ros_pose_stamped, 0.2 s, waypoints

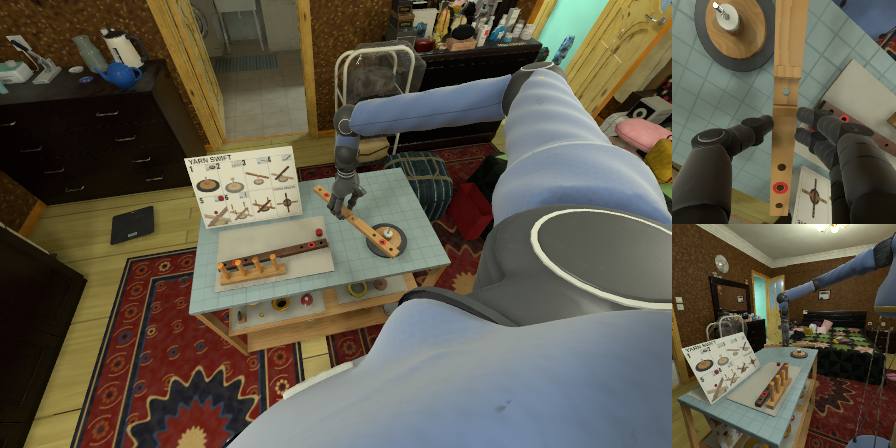R 647 -453 156, -2 1 -100, -14 99 1, 26, tips 0 -24 176, 15 24 178, -15 24 178. Base. Head -34 52. Camera 118 -51 940, 50 -34 -80, -56 -83 0
pose: {position: {x: 0.6472, y: -0.4532, z: 0.1559}, orientation: {x: 0.068, y: -0.998, z: -0.004, w: 0.010}}
gripper: {position: 0.0259}
thumb: {thumb_x: 0.0000, thumb_y: -0.0242, thumb_z: 0.1760}
index: {index_x: 0.0152, index_y: 0.0242, index_z: 0.1783}
middle: {middle_x: -0.0152, middle_y: 0.0243, middle_z: 0.1777}
base: {forward: 0.0000, left: 0.0000, turn_left: 0.000}
head: {pan: -0.599, tilt: 0.915}

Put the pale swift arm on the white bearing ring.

pose: {position: {x: 0.6195, y: -0.4920, z: 0.1563}, orientation: {x: -0.038, y: -0.999, z: -0.004, w: 0.014}}
gripper: {position: 0.0111}
thumb: {thumb_x: 0.0000, thumb_y: -0.0014, thumb_z: 0.1665}
index: {index_x: 0.0152, index_y: 0.0052, index_z: 0.1719}
middle: {middle_x: -0.0152, middle_y: 0.0074, middle_z: 0.1719}
head: {pan: -0.596, tilt: 0.915}
